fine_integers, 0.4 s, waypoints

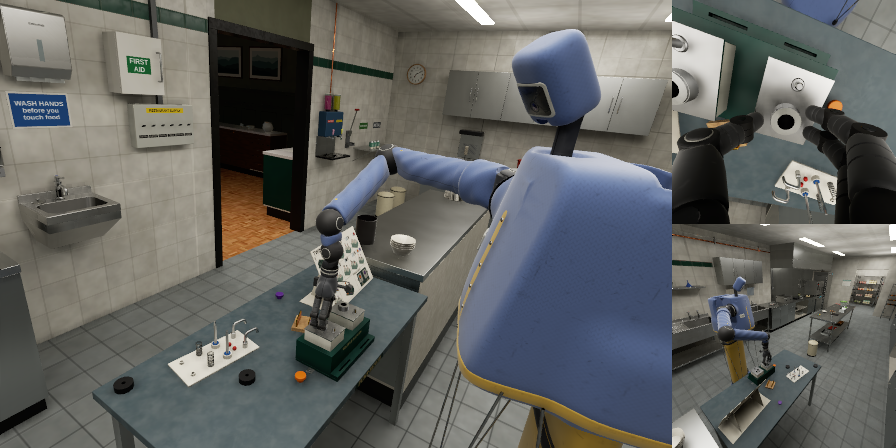R 597 -213 165, 3 2 -100, -3 100 2, 53, tips 0 -39 176, 15 37 178, -15 37 178. Base. Camera 250 842 921, 28 -90 -34, -94 -32 8
59650,-21340,16508,-426,31064,362,5336,0,-3858,17633,1517,3715,17778,-1517,3741,17766,0,0,0

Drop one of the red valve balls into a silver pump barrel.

62359,-21563,19773,-3731,31148,380,2363,0,-2155,17637,1517,2196,17782,-1517,2222,17771,0,-3,-2
